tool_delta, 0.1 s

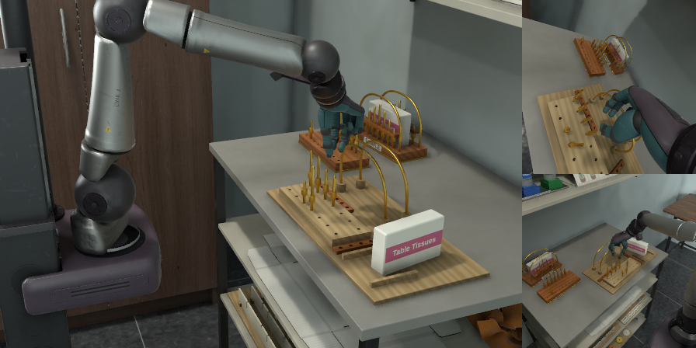R 149 516 1296, 1 100 0, 51 -1 86, 21, tips 15 29 124, 24 65 125, 6 65 126, -10 40 66, -21 39 60. Base. Camera 668, 0 41 91, 100 0 0

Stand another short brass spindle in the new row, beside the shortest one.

R489484500501500495501t500500500i501501500m500500500r500500500l500500500 B500500500
